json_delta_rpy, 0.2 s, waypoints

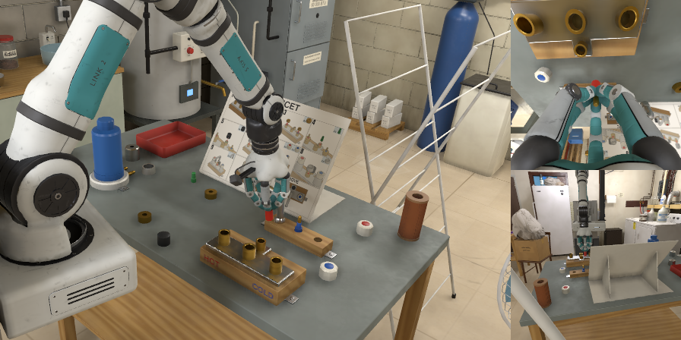R 578 61 992, 16 1 -99, 68 72 12, 6, tips 0 -10 146, 10 -3 147, 7 9 146, -7 10 147, -11 -3 146. Base. Camera -124 -728 1609, 57 69 -45, 79 -61 6

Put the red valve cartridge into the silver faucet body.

{"arm": {"position": {"x": -45.3, "y": 12.4, "z": 13.0}, "rotation": {"roll": -0.4, "pitch": 2.5, "yaw": 4.5}, "grip": 0.00, "thumb": {"thumb_x": 0.0, "thumb_y": 13.0, "thumb_z": -7.7}, "index": {"index_x": -18.5, "index_y": 6.5, "index_z": -12.8}, "middle": {"middle_x": -11.2, "middle_y": -14.9, "middle_z": -11.8}, "ring": {"ring_x": 11.4, "ring_y": -15.1, "ring_z": -12.1}, "little": {"little_x": 17.3, "little_y": 5.7, "little_z": -11.4}}}
